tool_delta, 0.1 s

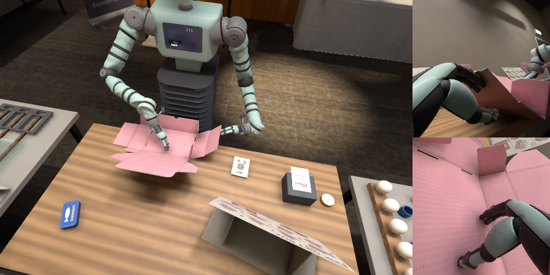R -189 895 674, 0 100 -1, 56 -1 -83, 71, tips 12 -2 105, 17 82 106, 4 81 104. L 104 843 705, -92 38 -7, 27 77 59, 43, tips 13 -11 104, 17 -66 105, 3 -68 105. Base. Camera 1689, 3 78 62, 100 -4 0

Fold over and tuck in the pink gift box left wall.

R500499506501500500502t500499500i500500500m500501501 L509482508496498517501t500500500i500498500m500501500 B500500500
